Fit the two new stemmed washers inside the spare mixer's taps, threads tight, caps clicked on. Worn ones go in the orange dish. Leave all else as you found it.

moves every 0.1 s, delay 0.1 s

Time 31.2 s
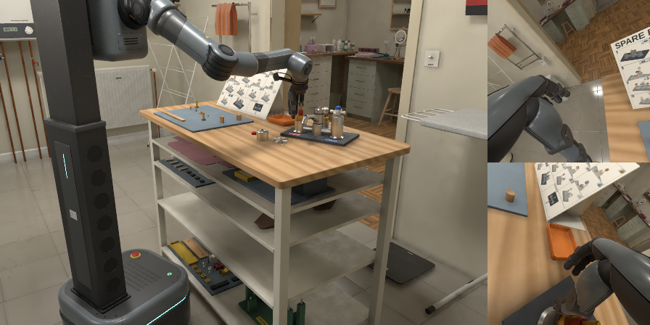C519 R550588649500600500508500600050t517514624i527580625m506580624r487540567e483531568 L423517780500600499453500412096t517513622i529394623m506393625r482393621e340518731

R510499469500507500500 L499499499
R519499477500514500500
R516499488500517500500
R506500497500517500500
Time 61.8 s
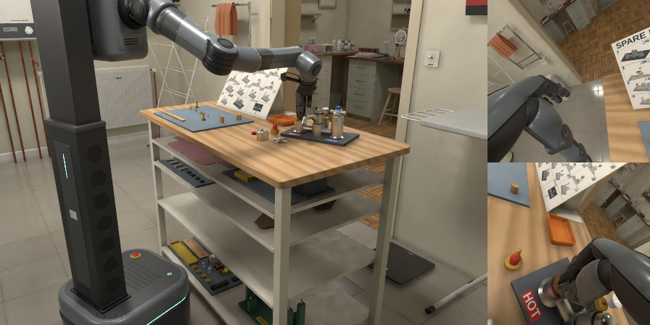C519 R555586636500600500508500600001t517535624i524553625m506552625r487540566e484527562 L423517780500600500453500412096t517513622i529394623m506393625r482393621e340518731

Rt500503498i500496498m500497498r500500498
Rt500504498i500495498m500495498r500500497
Rt500505499i500496499m500496499
R500498500r500500497
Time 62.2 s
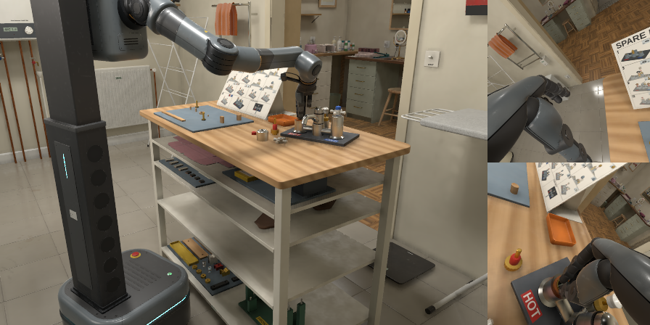C519 R556586636500600500508500600000t517535623i524551625m506550625r487540564e484527562 L423517780500600500453500412096t517513622i529394623m506393625r482393621e340518731

R500491500
R500483500
R500477500
R499474501
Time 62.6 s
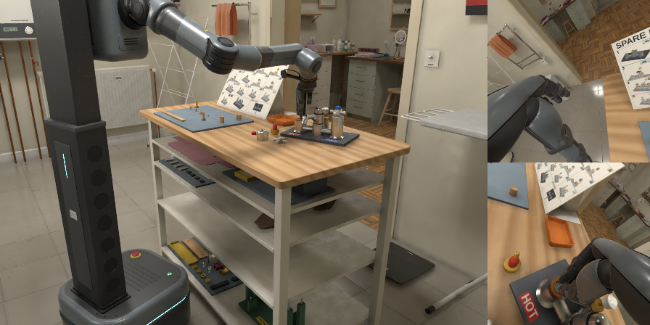C519 R556583636500600500508500600000t517535624i524551625m506550625r487540562e484525561 L423517780500600500453500412096t517513622i529394623m506393625r482393621e340518731

R498475506500502500500e503489495
R496480514500505500500e503492498
R494492526500510500500e502499503
R491504535500515500500
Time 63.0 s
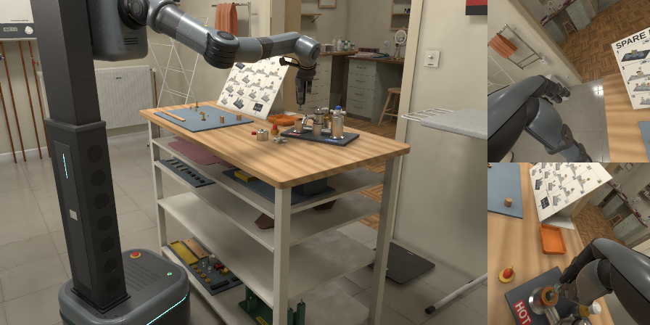C519 R555572639500600500511500599000t517535624i524551625m506550625r487540562e485521559 L423517780500600500453500412096t517513622i529394623m506393625r482393621e340518731

R489509540500517500500
R489510543500517499500
R488511543501517499500
R487511544501518499500
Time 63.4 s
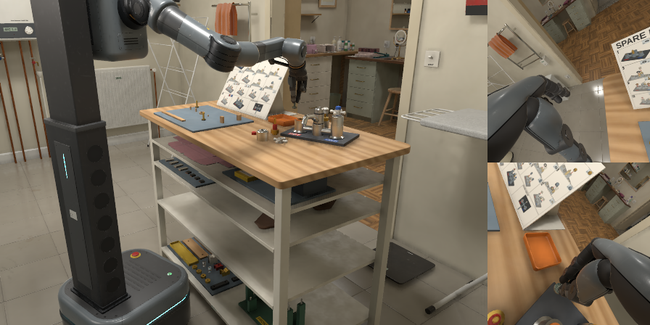C519 R550575655500600499535501594000t517536624i524551625m506550625r487540562e486526565 L423517780500600500453500412096t517513622i529394623m506393625r482393621e340518731

R488510544500518499500
R488510544500517499500
R488511543500517499500
R488512542500517499500
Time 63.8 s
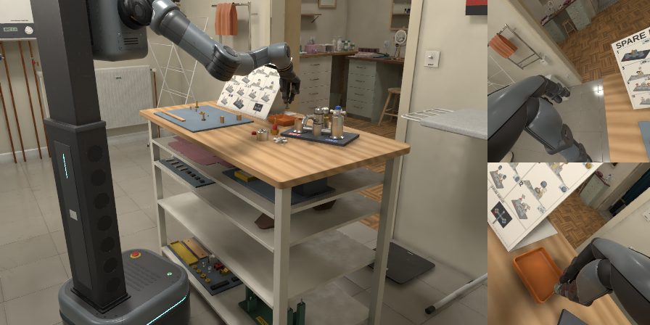C519 R545580674499600500558501581000t517536624i524551625m506550625r487540562e485534577 L423517780500600500453500412096t517513622i529394623m506393625r482393621e340518731

R490513535500515499500
R493515525500512499500
R495517514
R498517506
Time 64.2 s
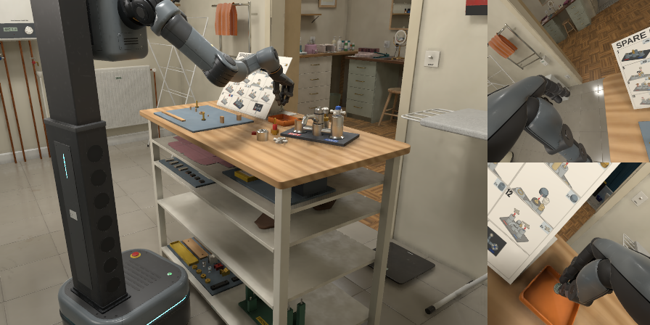C519 R541585690500600500575500566000t517536624i524551625m506550625r487540562e482540592 L423517780500600500453500412096t517513622i529394623m506393625r482393621e340518731

R499511501
hold
hold
hold
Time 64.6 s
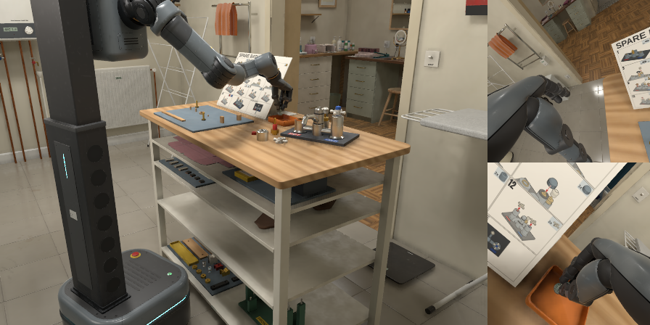C519 R541590691500600500576500565000t517536624i524551625m506550625r487540562e480542595 L423517780500600500453500412096t517513622i529394623m506393625r482393621e340518731

R500508500t500503499i500499500m500500499r500501500
R499517500t500494500i501510501m500511500r500500502
R498518500t500485500i502519501m500522500r500500504
R499512500t500483500i502521500m500518500r500500505
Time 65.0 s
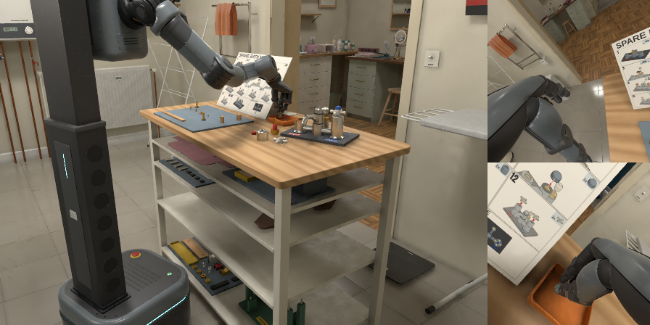C519 R540594691500600500576500565001t517535624i524553625m506553625r487541562e480543595 L423517780500600500453500412096t517513622i529394623m506393625r482393621e340518731

R499507500t500487500i502517499m500515500r500500503
hold
hold
hold
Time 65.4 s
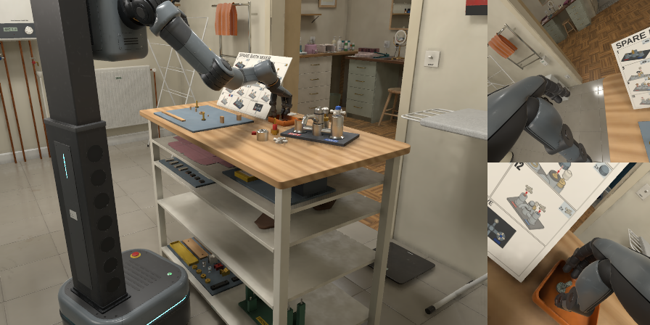C519 R540597691500600500576500565041t517518624i526575625m506575625r487540567e479544596 L423517780500600500453500412096t517513622i529394623m506393625r482393621e340518731

hold
R500498500
R500490500
R498481499
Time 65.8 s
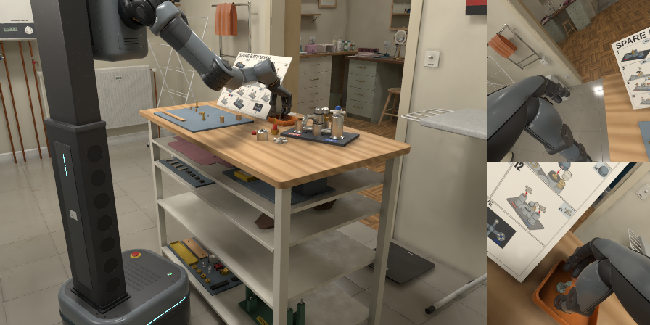C519 R540597691500600500576500565042t517517624i526576625m506576625r487540567e479543596 L423517780500600500453500412096t517513622i529394623m506393625r482393621e340518731

R486476498
R473476496
R461484494500499500500
R452492493
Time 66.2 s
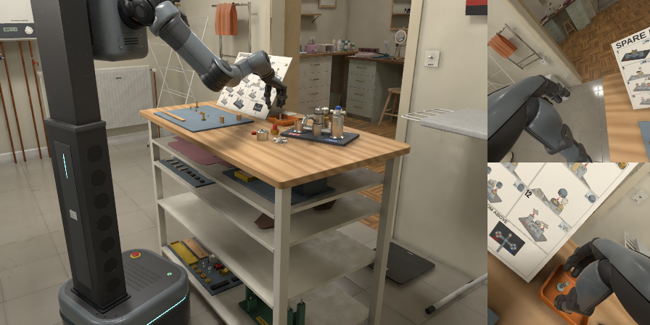C519 R530586690500600500575499566042t517517624i526576625m506576625r487540567e477545589 L423517780500600500453500412096t517513622i529394623m506393625r482393621e340518731

R447497492500498501500
R447497493
R448497495499499500500e487508487
R448497498499498500500
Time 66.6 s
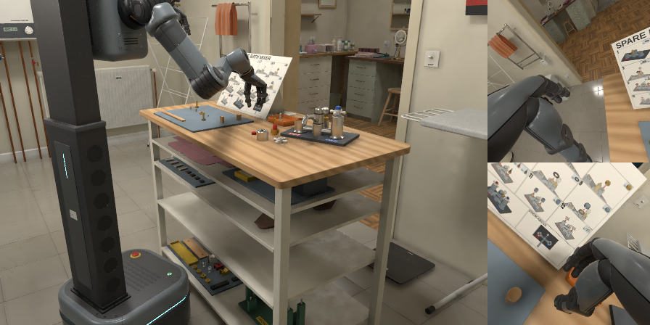C519 R510585687500600501574499567042t517517624i526576625m506576625r487540567e472548583 L423517780500600500453500412096t517513622i529394623m506393625r482393621e340518731

R448497501499496501500
R448497504500494501500
R449497506500492500500
R449497508500492500500
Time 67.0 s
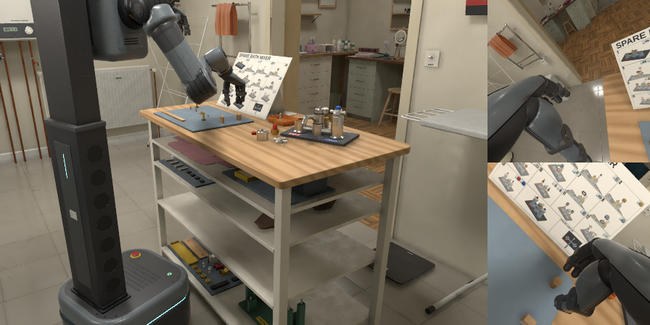C519 R487584688500600500569499572042t517517624i526576625m506576625r487540567e466552580 L423517780500600500453500412096t517513622i529394623m506393625r482393621e340518731

R449497510500492501500
R450498511499492501500e492506512
R454501510500493500500e493505512
R461507508500494500500
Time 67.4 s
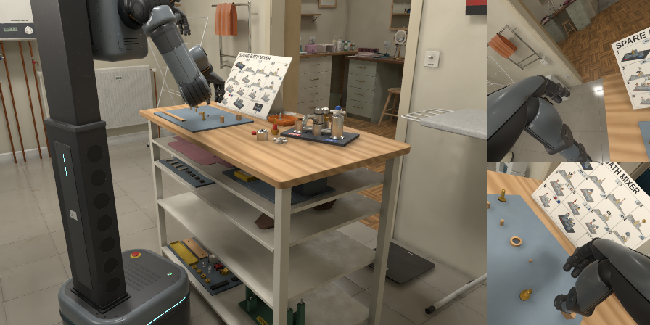C519 R463583692501600500559500580042t517517624i526576625m506576625r487540567e461556585 L423517780500600500453500412096t517513622i529394623m506393625r482393621e340518731

R475514505
R490516502
R498511500500499501500
hold
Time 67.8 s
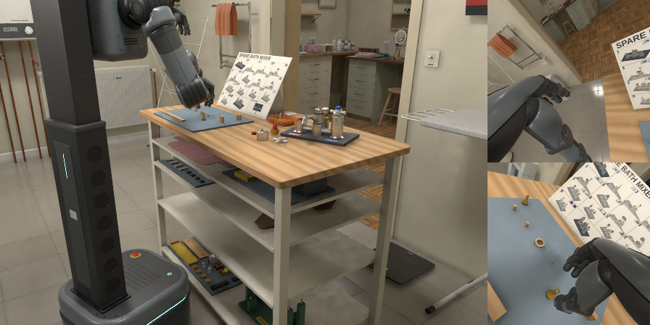C519 R456588694500600500557500582042t517517624i526576625m506576625r487540567e458557586 L423517780500600500453500412096t517513622i529394623m506393625r482393621e340518731

hold
hold
R499507497t500504500i500497500m500496500
R499514495t500507500i499495500m500494500
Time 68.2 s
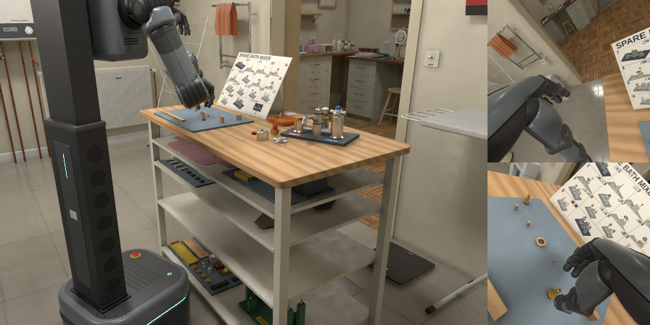C519 R456589694500600500556500583042t517517624i526576625m506576625r487540567e458557585 L423517780500600500453500412096t517513622i529394623m506393625r482393621e340518731

R499516496i499494500m500494500
R500514498t500505500i499494500m500494500
R500509499t500504500i499494500m500494500
Rt500504500i499494500m500494500
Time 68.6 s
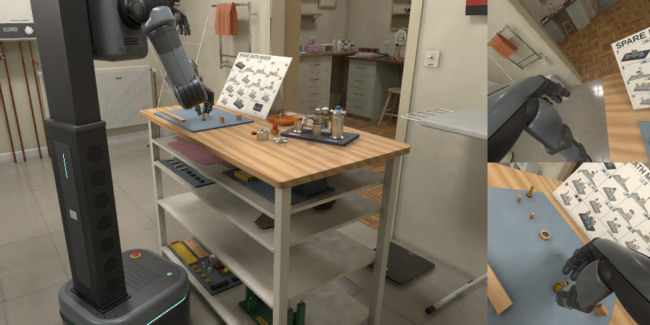C519 R456595692500600500556500583027t517524624i525569625m506568625r487540567e457557583 L423517780500600500453500412096t517513622i529394623m506393625r482393621e340518731

Rt500504500i499494500m500494500
Rt500504500i499494500m500494500
Rt500505500i499494500m500494500
R500500500t500505500i499494500m500494500
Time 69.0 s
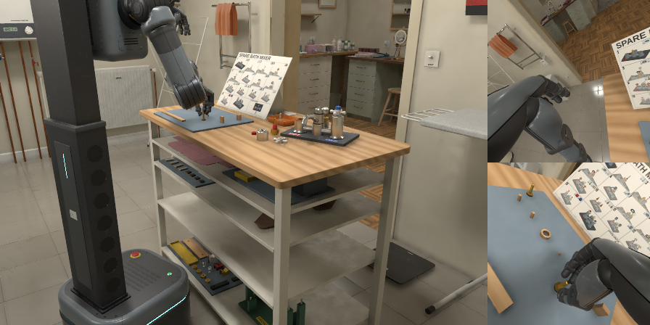C519 R456596692500600500556500583015t517529624i525561625m506560625r487540567e457557583 L423517780500600500453500412096t517513622i529394623m506393625r482393621e340518731

Rt500505500i499493500m500494500
Rt500505500i499493500m500494500
Rt500505500m500496499
Rt500506500i500497499
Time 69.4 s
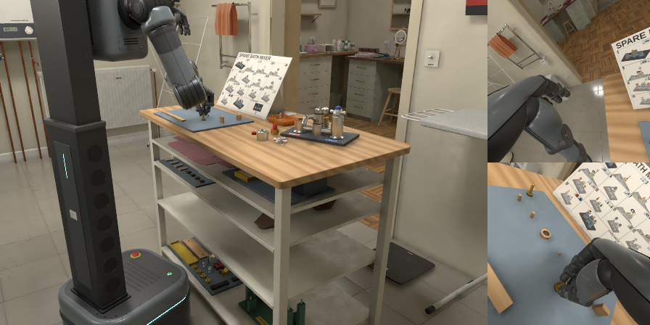C519 R456596692500600500556500583002t517535624i524554626m506553625r487540567e457557583 L423517780500600500453500412096t517513622i529394623m506393625r482393621e340518731

Rt500503499i500496499m500498499
Rt500504498i500496498m500497498r500500498
Rt501505498i500495498m500495498r500500497
Ri500495499m500496499
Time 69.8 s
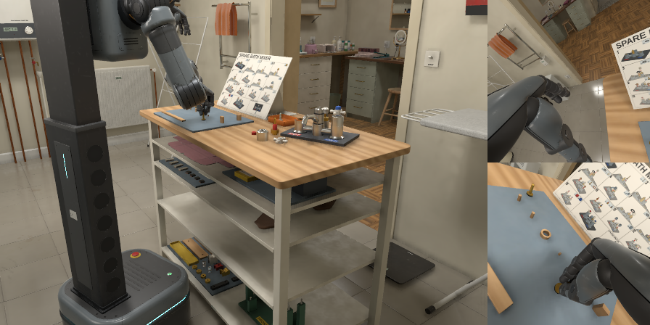C519 R456596692500600500556500583000t517536624i524551625m506551624r487540565e457557583 L423517780500600500453500412096t517513622i529394623m506393625r482393621e340518731

R500498500r500500497
R501490499
R504482498
R514478492500498500500
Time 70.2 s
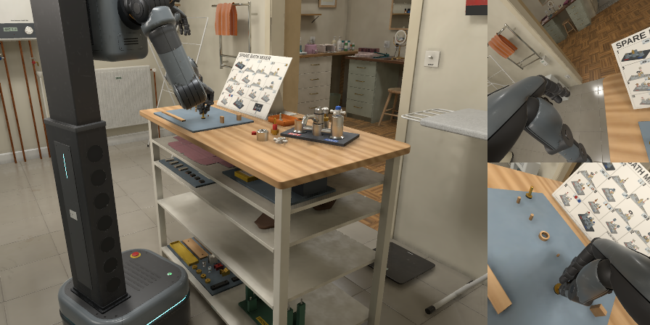C519 R456593692500600500556500583000t517536624i524551625m506551625r487540562e457557583 L423517780500600500453500412096t517513622i529394623m506393625r482393621e340518731

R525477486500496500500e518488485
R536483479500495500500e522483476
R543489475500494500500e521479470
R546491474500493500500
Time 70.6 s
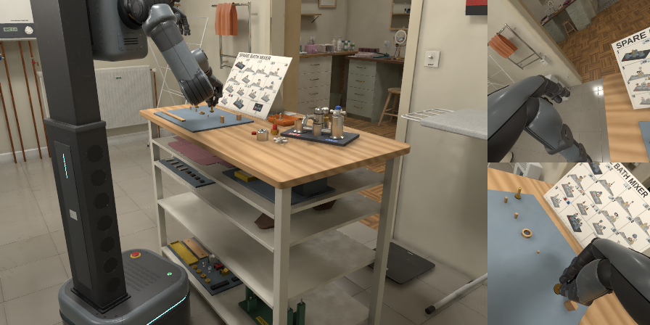C519 R468585685500600500551500586000t517536624i524551625m506551625r487540562e464552577 L423517780500600500453500412096t517513622i529394623m506393625r482393621e340518731

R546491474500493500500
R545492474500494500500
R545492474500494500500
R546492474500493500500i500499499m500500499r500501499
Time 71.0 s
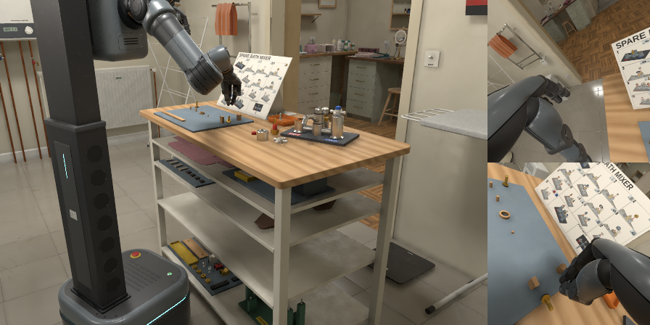C519 R488581674500600500542500591000t517538623i524550625m506549624r487540562e471541563 L423517780500600500453500412096t517513622i529394623m506393625r482393621e340518731

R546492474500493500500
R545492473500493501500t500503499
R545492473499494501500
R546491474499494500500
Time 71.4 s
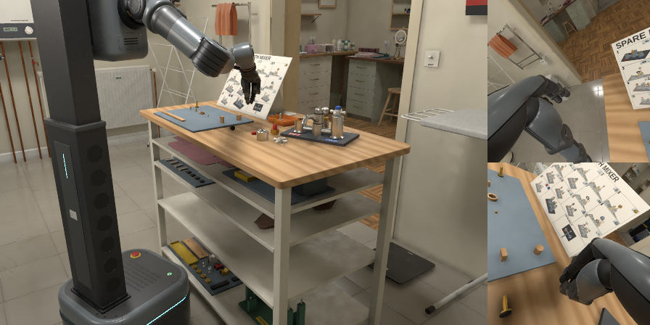C519 R511577661500600500531500595000t517539623i524551624m506549623r487541561e479523551 L423517780500600500453500412096t517513622i529394623m506393625r482393621e340518731

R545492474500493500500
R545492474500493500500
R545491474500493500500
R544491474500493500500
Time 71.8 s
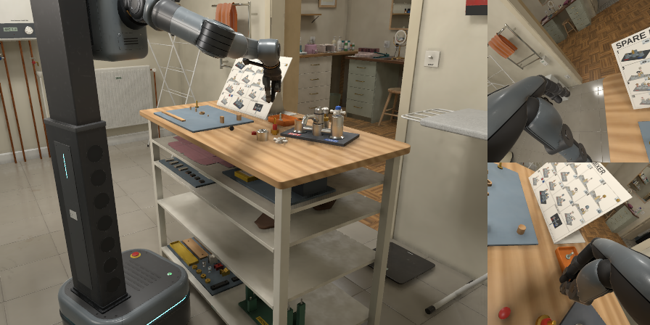C519 R528574651500600500521500598000t517539623i524551624m506549623r487541561e482514549 L423517780500600500453500412096t517513622i529394623m506393625r482393621e340518731

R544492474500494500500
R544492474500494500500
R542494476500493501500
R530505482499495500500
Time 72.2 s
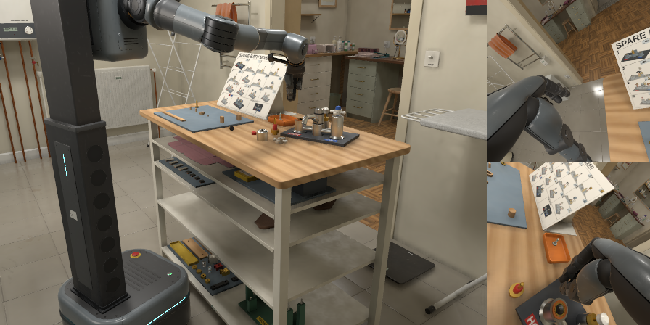C519 R548570639500600501512499599000t517539623i524551624m506549623r487541561e485511551 L423517780500600500453500412096t517513622i529394623m506393625r482393621e340518731

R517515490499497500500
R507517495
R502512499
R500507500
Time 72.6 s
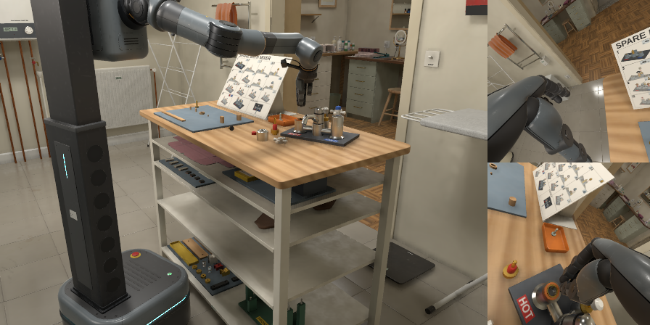C519 R555575635499600500508500600000t517539623i524551624m506549623r487541561e487514557 L423517780500600500453500412096t517513622i529394623m506393625r482393621e340518731

hold
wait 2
Rt500501500i500501500
Rt500490503i502515504m500494493
Rt500476503i503532504m500489476r500499502
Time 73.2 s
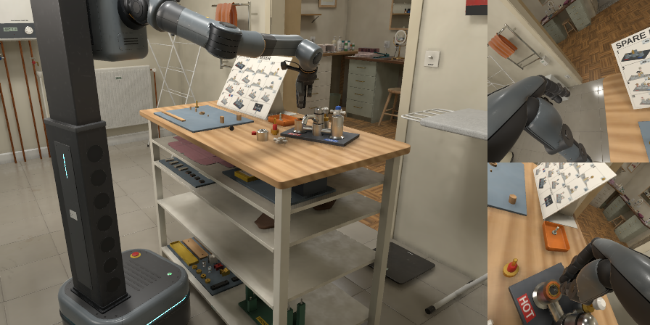C519 R555577635500600500508500600000t517538623i524552625m506549623r487541561e487515557 L423517780500600500453500412096t517513622i529394623m506393625r482393621e340518731

Rt500461501i505546499m500492461r500499504
Rt500462498m500500464r500499505
Rt500471496m500504480
Rt500484496i501514496
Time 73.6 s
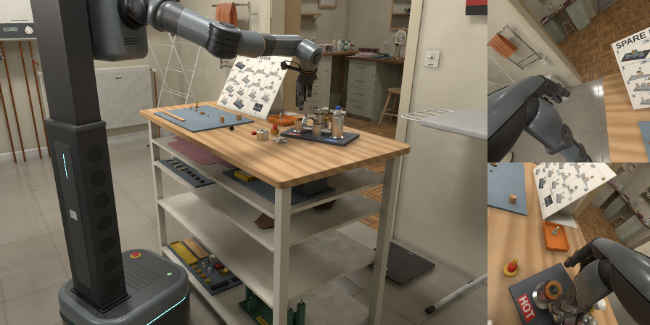C519 R555577635500600500508500600046t517503626i528592627m506539584r487540565e487515557 L423517780500600500453500412096t517513622i529394623m506393625r482393621e340518731

Ri501510497m500502497
Rm500502497
hold
Rt500502501i500501500
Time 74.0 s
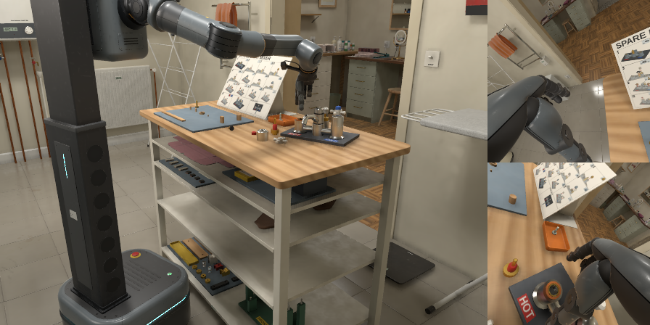C519 R555577635500600500508500600070t517487622i529603625m506544575r487540566e487515557 L423517780500600500453500412096t517513622i529394623m506393625r482393621e340518731

R497500500499502499500t500513502i499495501
R492499502499504497500t500518502i499489501
R484500506498507495500i499488500
R476503509496512493500t500510499i499491499
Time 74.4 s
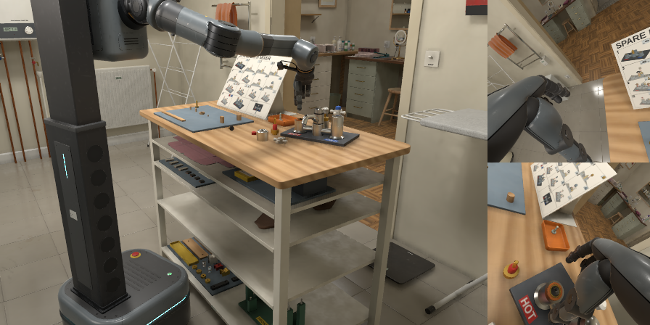C519 R552577637504600498514502599048t517503624i528592626m506544575r487540566e485513553 L423517780500600500453500412096t517513622i529394623m506393625r482393621e340518731

R471505511495515492500t500511499i499491499
R469506512496515492500t500514500i499489500
R468506513496515492500t500506500i499487500
R468506513496516491500t500502500i499490500
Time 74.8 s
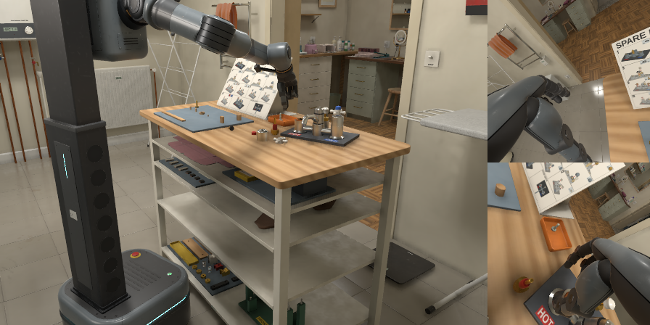C519 R540579640512599490534506594031t517515623i527581625m506544575r487540566e482511548 L423517780500600500453500412096t517513622i529394623m506393625r482393621e340518731

R469506513496516491500t501500500i499495500
R469507513495516491500t500501500i500497500
R470505513495516491500t500502500
R469505513495516491500t500499500i500499500
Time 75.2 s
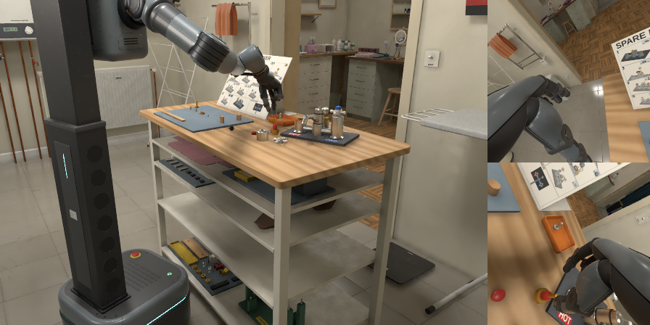C519 R527582646521595479556506582026t517516623i526573625m506544575r487540566e477523549 L423517780500600500453500412096t517513622i529394623m506393625r482393621e340518731

R469506513495516491500t500507499i499492498m500500499r500500499
R469506513495516490500t500503500i500501500m500500499r500500501
R470506513495515491500t500506499i500496499r500501500
R470507513495515491500t500499501i500504501m500500501r500500501
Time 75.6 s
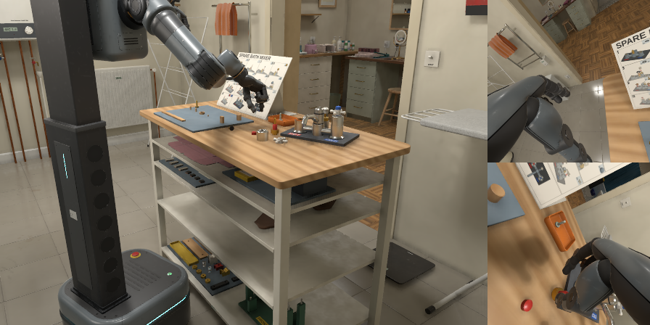C519 R514584651527590467575502566020t517520623i526570624m506544574r487540567e474536558 L423517780500600500453500412096t517513622i529394623m506393625r482393621e340518731

R469507513495516491500m500500501
R469506512495516492500
R470506512495516492500
R471507513495515491500
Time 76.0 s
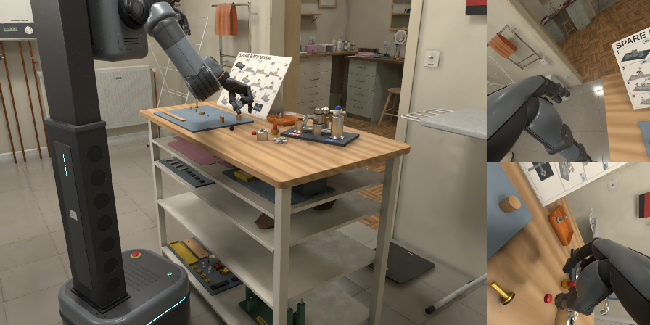C519 R500587656528584454589495545022t517519624i526572625m506544575r487540567e469548574 L423517780500600500453500412096t517513622i529394623m506393625r482393621e340518731

R472507513495515492500e468524539
R473506512495514493500e447528536
R480511506496510495500e447521523
R491517500e464511508
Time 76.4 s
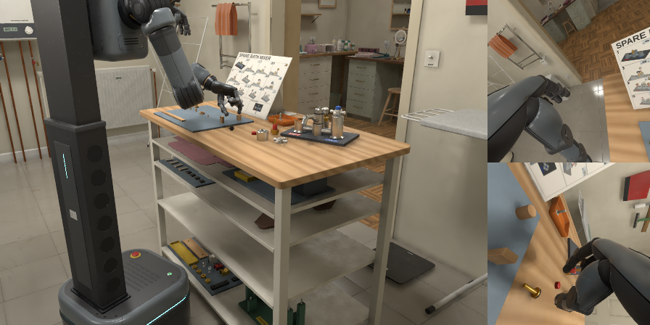C519 R488589661526578442596487526022t517519624i526573625m506544575r487540567e454559591 L423517780500600500453500412096t517513622i529394623m506393625r482393621e340518731

R499515496e483505499
hold
R501502499
hold
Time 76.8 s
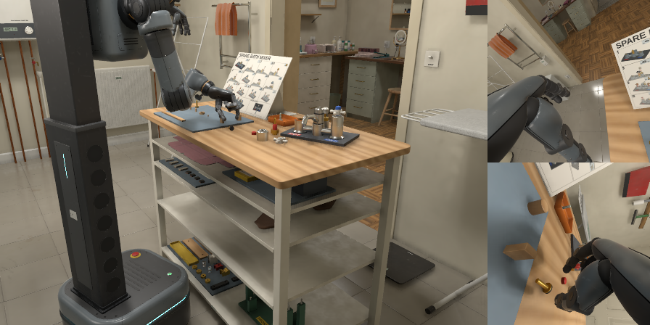C519 R488594660526577441596486524022t517519624i526573625m506544575r487540567e444562593 L423517780500600500453500412096t517513622i529394623m506393625r482393621e340518731

hold
R500503498e496501499
R501508495500501500500e488502498
R502512493e488502497
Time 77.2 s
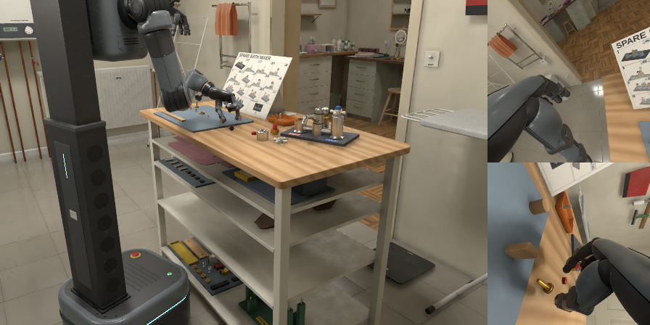C519 R488595659526577441596486524022t517519624i526573625m506544575r487540567e444562592 L423517780500600500453500412096t517513622i529394623m506393625r482393621e340518731

R502513494500501500500
R501512494
R501510496
R502509497
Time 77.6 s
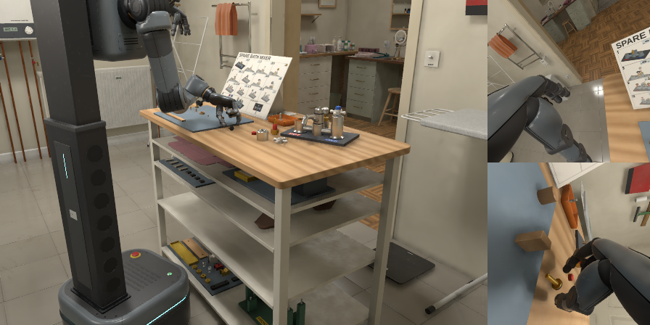C519 R488601656525576441596486523022t517519624i526573625m506544575r487540567e440563591 L423517780500600500453500412096t517513622i529394623m506393625r482393621e340518731

R502509496
R501507497
hold
hold
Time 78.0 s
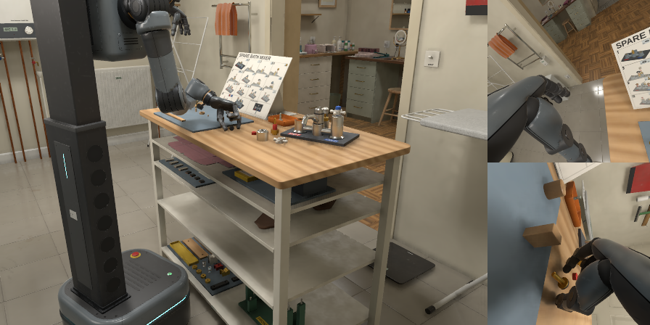C519 R489604656525576441596486523022t516520624i526573625m506544575r487540567e440563590 L423517780500600500453500412096t517513622i529394623m506393625r482393621e340518731

Rt501500500
Rt502502500i500499500
Rt501506500i499495500
hold
Rt501506500i499495500
Rt501506500i499495500
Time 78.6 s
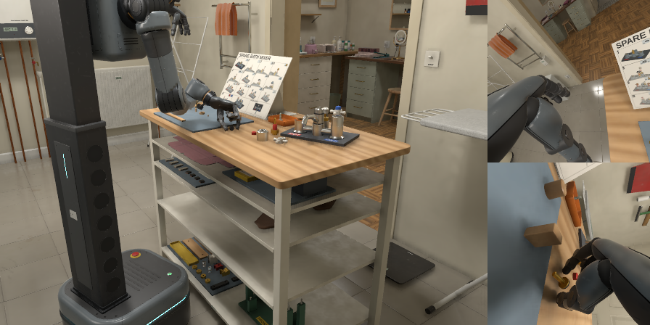C519 R489604655525577441596486523017t515523624i525569625m506544575r487540567e440563590 L423517780500600500453500412096t517513622i529394623m506393625r482393621e340518731

Ri499495500
Rt501505500i499494500
Rt500505500i499493500
Rt500505500i499493500
